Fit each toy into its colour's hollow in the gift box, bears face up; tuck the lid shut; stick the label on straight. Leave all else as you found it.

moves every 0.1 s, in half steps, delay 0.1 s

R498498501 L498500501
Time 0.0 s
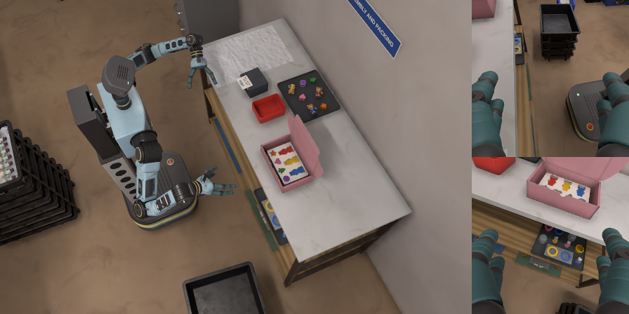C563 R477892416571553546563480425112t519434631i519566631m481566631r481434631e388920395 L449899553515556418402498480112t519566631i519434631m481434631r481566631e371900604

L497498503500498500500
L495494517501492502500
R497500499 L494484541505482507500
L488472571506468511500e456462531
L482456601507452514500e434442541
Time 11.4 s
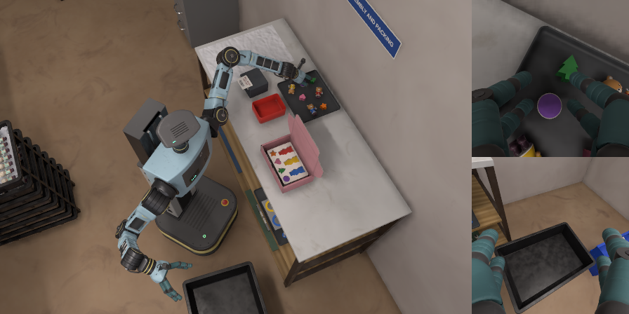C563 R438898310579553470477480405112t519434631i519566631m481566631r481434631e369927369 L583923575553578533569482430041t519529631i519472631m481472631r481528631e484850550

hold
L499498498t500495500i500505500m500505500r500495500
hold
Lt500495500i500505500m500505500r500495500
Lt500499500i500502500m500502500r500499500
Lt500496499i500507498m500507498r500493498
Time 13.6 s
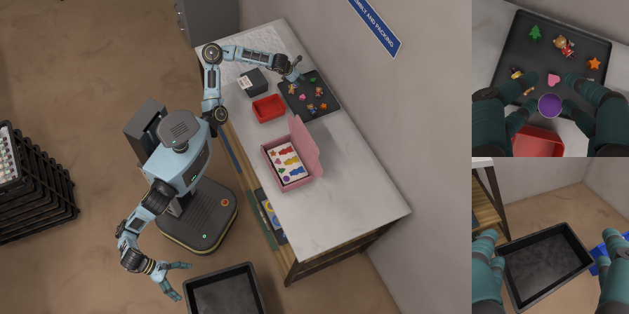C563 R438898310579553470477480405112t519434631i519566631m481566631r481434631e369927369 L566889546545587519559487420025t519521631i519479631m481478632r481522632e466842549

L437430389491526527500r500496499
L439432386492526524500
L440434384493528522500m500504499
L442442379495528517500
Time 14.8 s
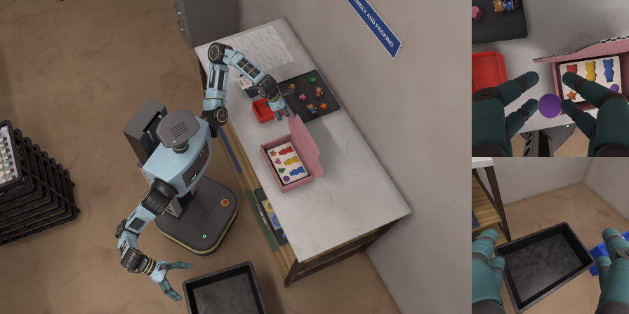C563 R438898310579553470477480405112t519434631i519566631m481566631r481434631e369927369 L545873483538593500520491402025t519521631i519479631m481478631r481521631e480833542

L515562369492526473500
L516566370492524473500e563464445
L517568372490524474500e574468436
L517570372492522477500m500506499r500494499e591478428
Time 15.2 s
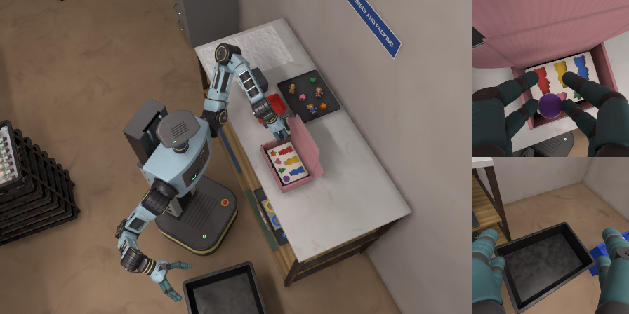C563 R438898310579553470477480405112t519434631i519566631m481566631r481434631e369927369 L548883461551586492506488401025t519521631i519479631m481479631r481521631e490826533

L519570372490522480500e604492419
L516568377490520485500e607506415
L515566390491518488500e601518420
L510560413e586528434
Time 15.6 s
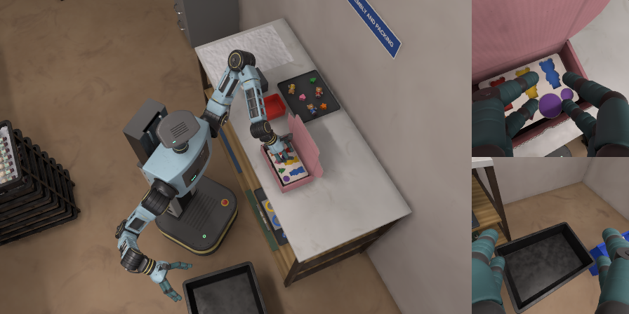C563 R438898309579553470477480405112t519434631i519566631m481566631r481434631e369926369 L551894440558580484493485401025t519521631i519479631m481479632r481521631e506825518

L505556438494510496500m500507498e570536453
L503542463e550534473
Lr500493498
hold
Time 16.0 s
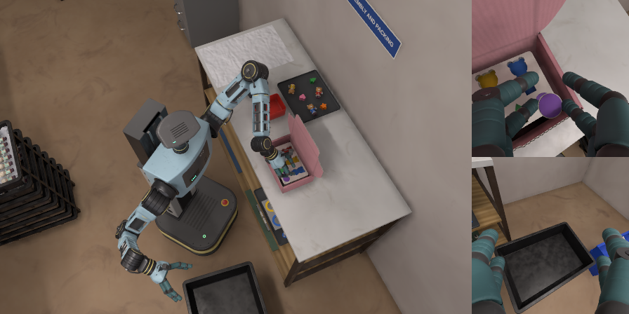C563 R438898309579553470477480405112t519434631i519566631m481566631r481434631e369927369 L552903430559578480488484402025t519521631i519479631m481479632r481521631e516830511

hold
hold
Lm500507497
hold
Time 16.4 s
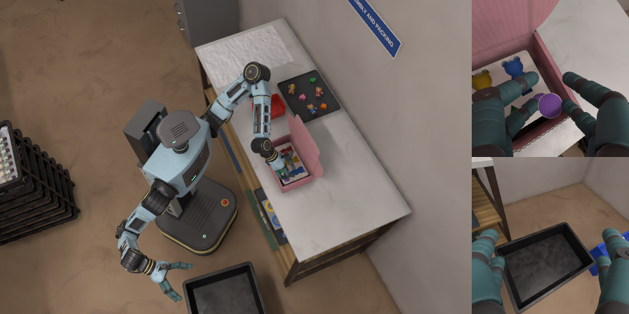C563 R438898309579553470477480405112t519434631i519566631m481566631r481434631e369927369 L552903429559578479487483402025t519521631i519479631m481479632r481521631e516830511

L500500504
hold
hold
hold
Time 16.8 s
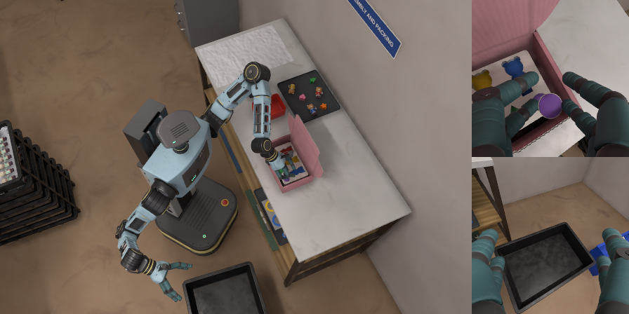C563 R438898309579553470477480405112t519434631i519566631m481566631r481434631e369927369 L552903430559578479487483402025t519521631i519479631m481479631r481521631e516830512

hold
L501512504r500492498e513516501
L504528505m500508498e523528504
L505546507e528534500
L507552506m500508499
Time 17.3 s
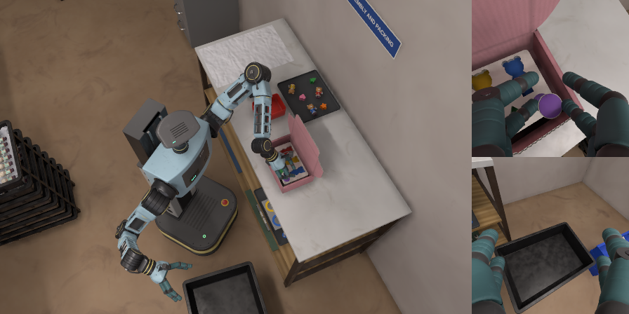C563 R438898309579553470477480405112t519434631i519566631m481566631r481434631e369927369 L553906430559578479487483402025t519521631i519479631m481479631r481521631e519834512

L504546505
L501534504
L499520503m500508498
hold
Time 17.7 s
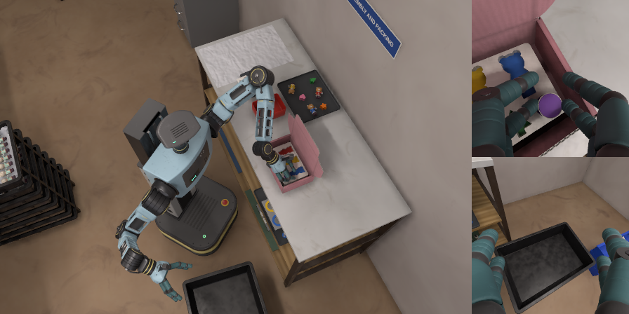C563 R438898309579553470477480405112t519434631i519566631m481566631r481434631e369927369 L553913430559578479487483402025t519521631i519479631m481479632r481521631e521836510

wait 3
L499498503
Lm500509497r500492498
L497504503
L499508503
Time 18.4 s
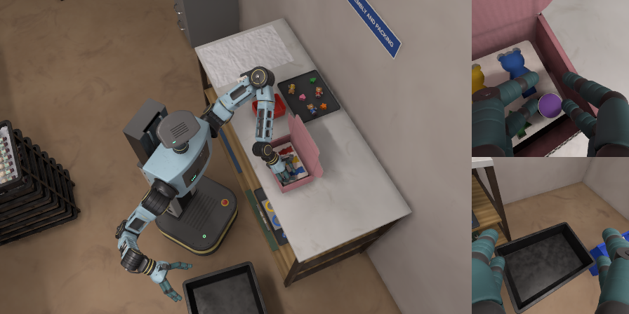C563 R438898309579553470477480405112t519434631i519566631m481566631r481434631e369927369 L553914431559578479487483402025t519521631i519479631m481479631r481521631e521836510

L499512503r500491497
L499510503
L498508501
hold
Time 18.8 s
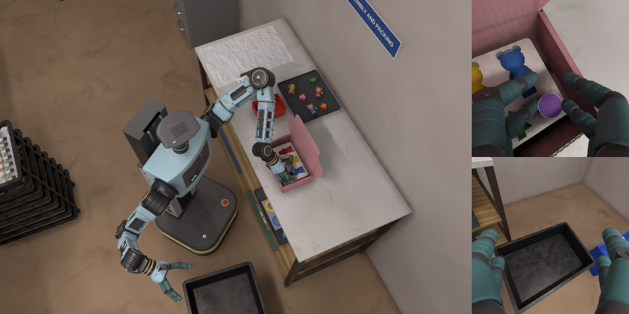C563 R438898309579553470477480405112t519434631i519566631m481566631r481434631e369927369 L553916431559578479487483402025t519521631i519479631m481479631r481521631e522837510

hold
hold
L499502503t500508500i500492500m500500498r500500498
Lm500498498r500501498
Lm500497498r500502499
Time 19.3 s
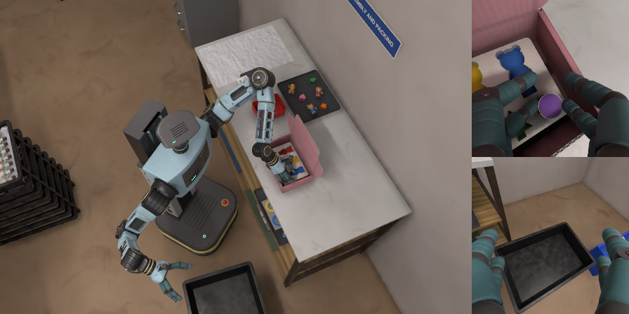C563 R438898309579553470477480405112t519434631i519566631m481566631r481434631e369927369 L553916431559578479487483402036t519526631i519475631m481479630r481523630e522837509

Lm500496499r500503499
Lm500495500r500503500
Lm500494501r500504501
Lm500494501r500504501
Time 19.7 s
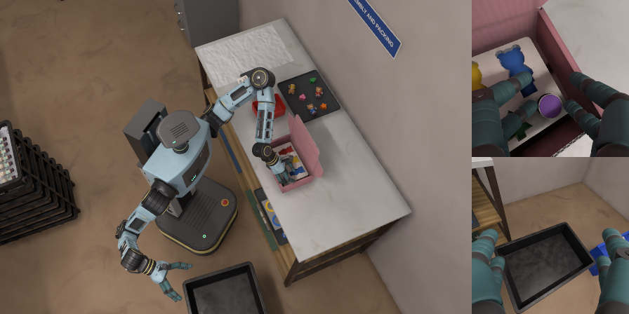C563 R438898309579553470477480405112t519434631i519566631m481566631r481434631e369927369 L553916431559578479487483402041t519529631i519472631m481475629r481527630e522837510

Lm500494502r500503501
Lm500494502
Lm500493502
Lm500493502
Lm500493502
Lm500493502
Lm500492502e495486491
L501502502m500492502e487472481
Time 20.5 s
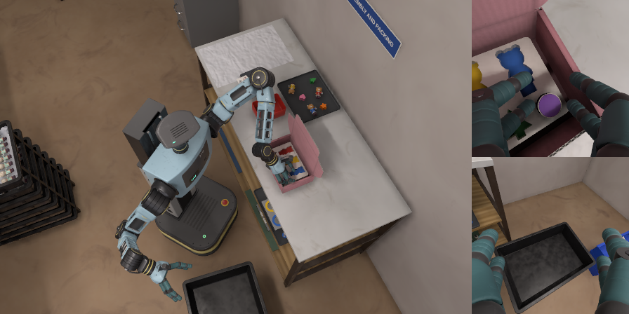C563 R438898309579553470477480405112t519434631i519566631m481566631r481434631e369927369 L553916431559578479487483402041t519529631i519472631m481473630r481528631e522836509

L501496502e482466481
L500480504m500491502e480474497
L499458509500498500500m500492502e473472512
L498424522501492502500m500499500
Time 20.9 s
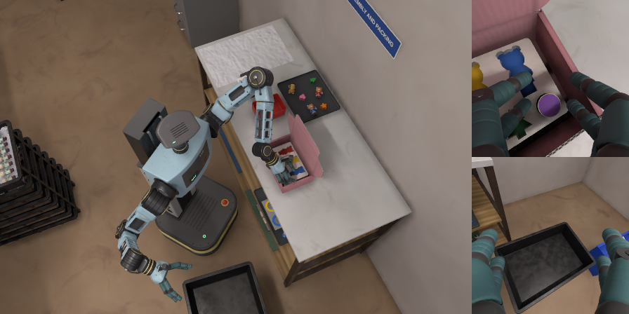C563 R438898309579553470477480405112t519434631i519566631m481566631r481434631e369927369 L553914431559578479488483402041t519529631i519472631m481466632r481528631e518831508

L492400541501482504500m500504499
L487394569503474508500m500506499
L481402592503468509500
L479416610503468509500
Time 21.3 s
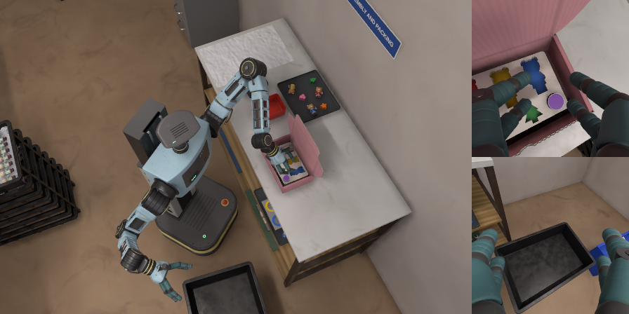C563 R438898309579553470477480405112t519434631i519566631m481566631r481434631e369926369 L552897440559580487500483401041t519529631i519472631m481470632r481528631e510829519

L477424622503470509500
L476430626503472509500
L475432629503474509500
L475434629503476508500e474610586
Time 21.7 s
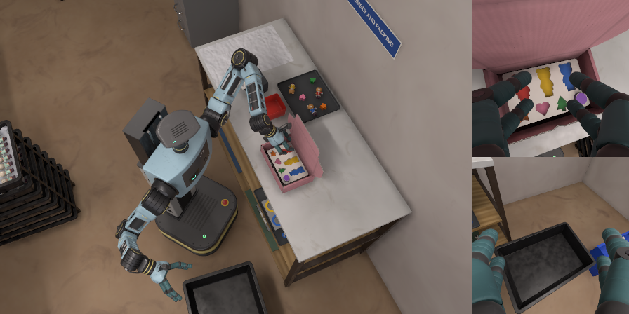C563 R438898310579553470477480405112t519434631i519566631m481566631r481434631e369926369 L548885461556583496517484403041t519529631i519471631m481471632r481528631e501839537

L476438626503478508500e491624567
L482448611502482506500e502618546
L487460598504484505500e503594526
L492466588506488504500e476544522
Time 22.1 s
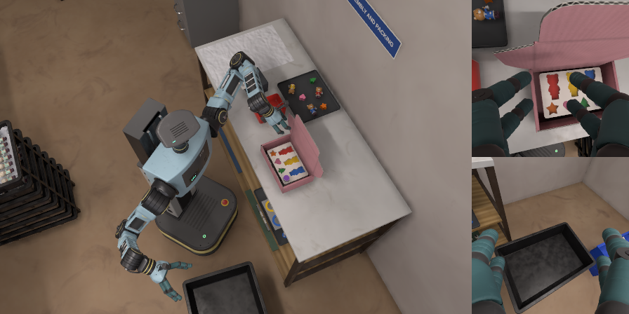C563 R438898310579553470477480405112t519434631i519566631m481566631r481434631e369927369 L545876480553585501527485405041t519529631i519471631m481471632r481528631e501860547

L499470601506486504500e413490535
L507474621504484505500e361460541
L517484639500482504500
L527496643500484504500
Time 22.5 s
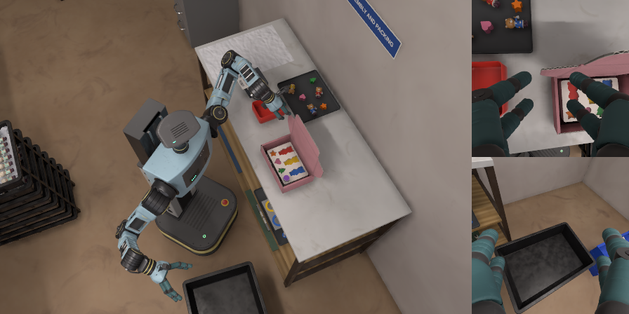C563 R438898310579553470477480405112t519434631i519566631m481566631r481434631e369927369 L546871498550586507534487407041t519529631i519471631m481471632r481528631e483857553

L543512640500486504500
L556526633501486504500
L567538624501486504500
L573548616503488501500
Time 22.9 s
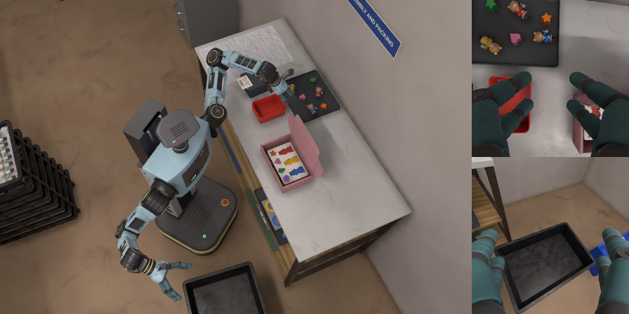C563 R438898310579553470477480405112t519434631i519566631m481566631r481434631e369927369 L555875520547588509542487410041t519529631i519471631m481471632r481528631e472857555

L576556613503488501500
L577560610503490501500
L578560608503490501500e534512500
L580560607503490501500
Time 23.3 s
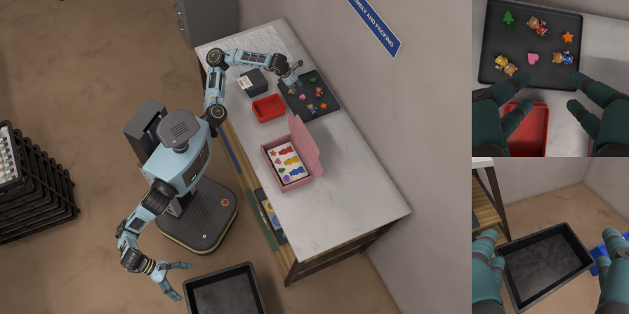C563 R438898310579553470477480405112t519434631i519566631m481566631r481434631e369927369 L567884538545589512547488413041t519529631i519471631m481471632r481528631e473858555

L580560607503492501500
L580562607503492501500
L580562607503492501500
L579562605503492501500
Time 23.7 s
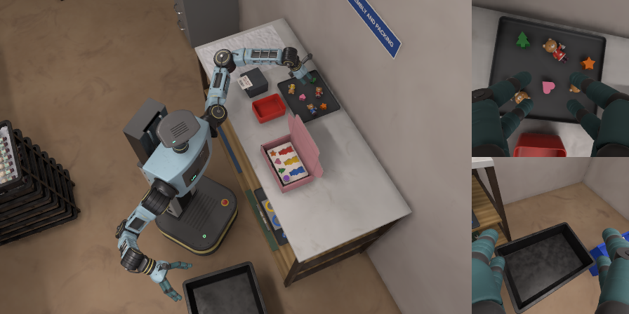C563 R438898310579553470477480405112t519434631i519566631m481566631r481434631e369927369 L581894556543589514551488415041t519529631i519471631m481471632r481528631e483861554

L579562605
L576564602502494499500
L567570588
L552576570502496499500
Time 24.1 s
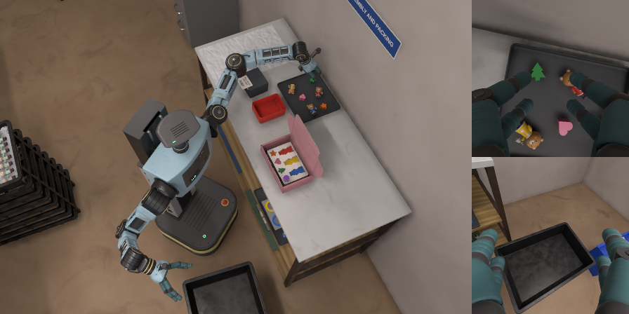C563 R438898310579553470477480405112t519434631i519566631m481566631r481434631e369927369 L593905573542590514554488417041t519529631i519471631m481471632r481528631e496866550

L536572544
L520562525
L510542509504498499500
hold
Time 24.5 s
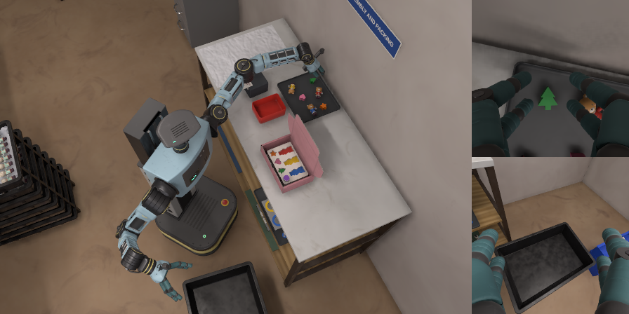C563 R438898310579553470477480405112t519434631i519566631m481566631r481434631e369927369 L598916580542590515555489417041t519529631i519471631m481471632r481528631e502870548

hold
hold
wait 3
L497498497
hold
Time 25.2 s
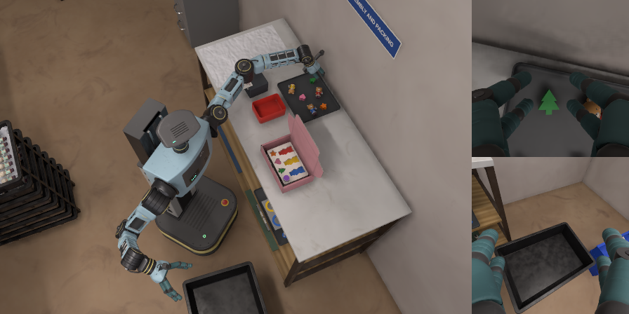C563 R438898310579553470477480405112t519434631i519566631m481566631r481434631e369927369 L598917580542589517555489417041t519529631i519471631m481471632r481528631e502870548

L499498496
L499498496
hold
hold
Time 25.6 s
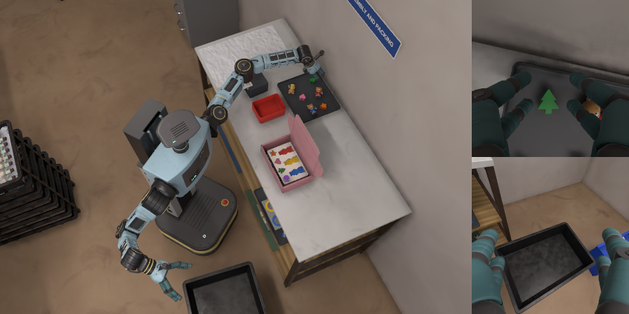C563 R438898310579553470477480405112t519434631i519566631m481566631r481434631e369927369 L598917579542589517555489417041t519529631i519471631m481471632r481528631e502870548

hold
L497510499t500499500i500502499m500503499r500498500
L497524499t500496499i500508498m500508498r500493499
L497536499t500499500i500502500m500503499r500499500
L498536501t500496499i500507499m500507499r500494499
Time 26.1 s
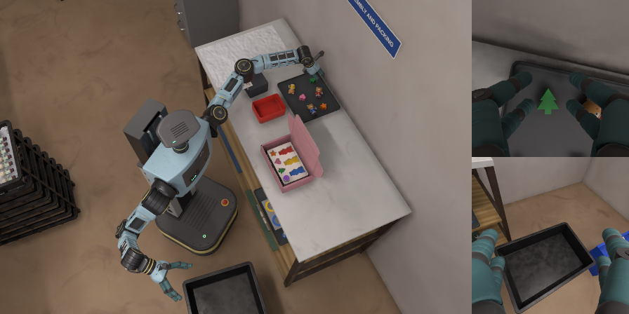C563 R438898310579553470477480405112t519434631i519566631m481566631r481434631e369927369 L598919579542589517555489417036t519527630i519475630m481475630r481525630e502870548

L498526501t500499500i500501500m500501500r500499500
Lt500496499i500505499m500505499r500494499
Lt500500501i500500501m500500501r500499500
Lt500500501i500497501m500497501r500502501
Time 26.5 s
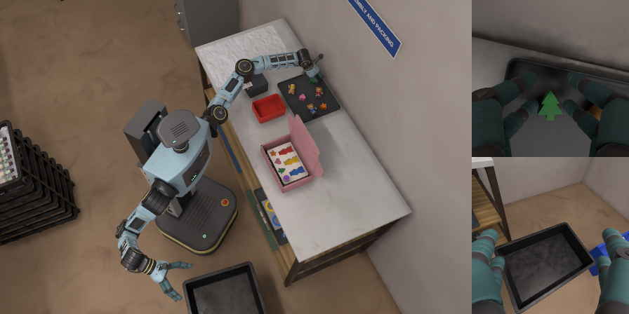C563 R438898310579553470477480405112t519434631i519566631m481566631r481434631e369927369 L598924579542589517555489417030t519524630i519478630m481479630r481522630e502870548

hold
hold
Lt500495500i500505500m500505500r500496500
Li500505500m500505500
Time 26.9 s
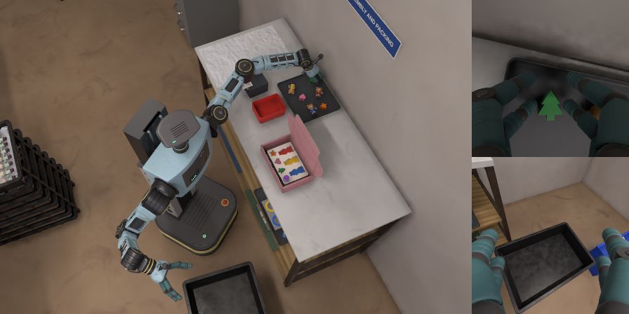C563 R438898310579553470477480405112t519434631i519566631m481566631r481434631e369927369 L598924579542589517555489417033t519525631i519476631m481476631r481524631e502870548

Lt500495500r500495500
Lt500495500i500505500m500504500r500496500
Lt500497499i500504499m500504499r500497499
Lt500494498i500510497m500510497r500491497
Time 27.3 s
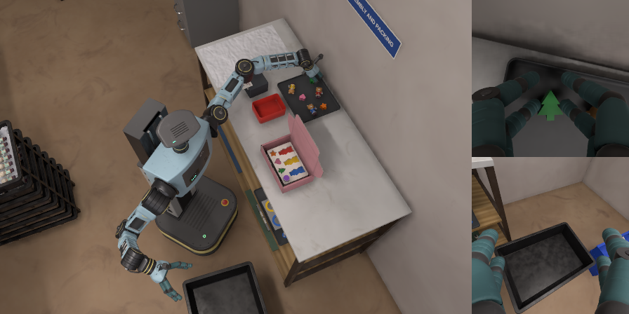C563 R438898310579553470477480405112t519434631i519566631m481566631r481434631e369927369 L598924579542589517555489417020t519518631i519482631m481481631r481519631e502870548

Lt500491496i500515494m500516494r500485494
Lt500490496i500515494m500517493r500483493
L497488499t500494498i500510496r500484494
L497472497t500507504i500489505m500500501r500500502
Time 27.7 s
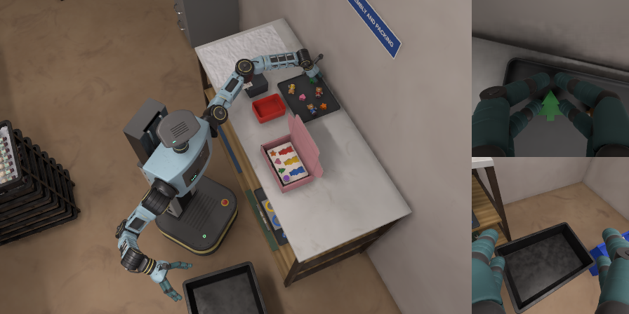C563 R438898310579553470477480405112t519434631i519566631m481566631r481434631e369927369 L598924579542589517555489417000t519509627i519495626m481484630r481517630e502870548

L492446490t500508504i500488505
L483418478500502500500m500500501r500499501
L470400458e459476517
L451398437e443470523
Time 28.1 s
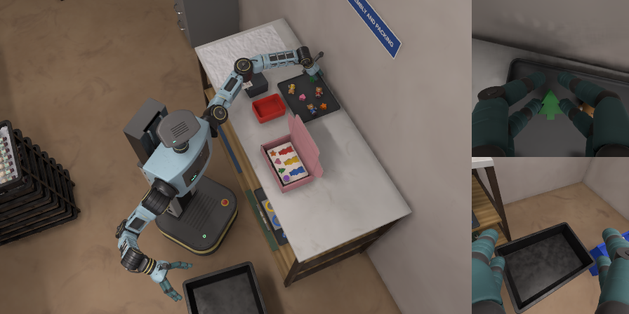C563 R438898310579553470477480405112t519434631i519566631m481566631r481434631e369927369 L597915577542589516555489417015t519516631i519485631m481482632r481518632e499867549

L437410417500504500500r500497499
L426424404m500502499
L421434397499504503500m500503499r500497499
L420440393499504503500r500497499
